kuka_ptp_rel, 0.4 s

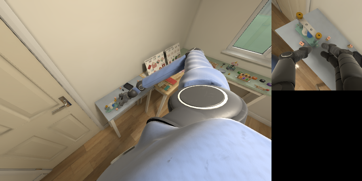R joints 62 71 -106 121 -12 -34 153, 639 -327 115, 56 24 -79, 64 -73 23, 27, tips 0 -26 176, 15 23 178, -15 24 178. Torso joints 923. Base. Head -43 49. Camera 112 -63 935, 48 -45 -76, -68 -73 0

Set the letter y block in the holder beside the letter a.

PTP_REL {A1 -7.09, A2 -8.36, A3 -1.01, A4 0.24, A5 16.89, A6 -16.45, A7 -0.83}
GRIP(27.3)
